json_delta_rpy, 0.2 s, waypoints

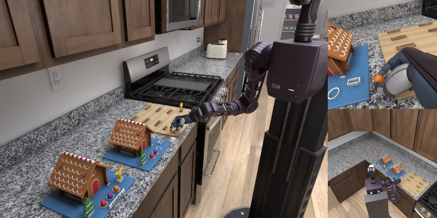R 375 -389 971, 76 3 -65, 3 -100 -2, 6, tips 13 26 104, 13 52 105, 6 37 53, -8 34 48, -18 34 43. Base. Camera 995 409 1544, -53 -75 -41, -81 58 -1

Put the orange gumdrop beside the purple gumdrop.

{"arm": {"position": {"x": 42.0, "y": 21.5, "z": -8.0}, "rotation": {"roll": 0.1, "pitch": -1.2, "yaw": 0.0}, "grip": 0.00, "thumb": {"thumb_x": 0.9, "thumb_y": 11.6, "thumb_z": -3.5}, "index": {"index_x": 1.8, "index_y": -11.8, "index_z": -3.8}, "middle": {"middle_x": 0.0, "middle_y": 0.8, "middle_z": -0.7}, "ring": {"ring_x": -0.8, "ring_y": 0.7, "ring_z": -0.8}, "little": {"little_x": 0.1, "little_y": 0.7, "little_z": -0.8}}, "base": {"forward": 0.0, "left": 0.1, "turn_left": 0.0}}
